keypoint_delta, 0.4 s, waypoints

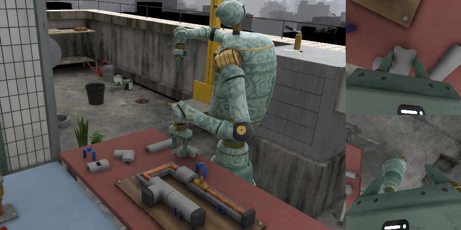R 56 463 2034, 0 100 0, 27 0 96, 110. L 55 725 1403, 0 100 -1, -75 1 66, 51. Base. Camera 768, 1 36 93, 100 -3 0

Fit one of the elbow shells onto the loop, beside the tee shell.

R500500500 L458428454495499483507499516 B500500500
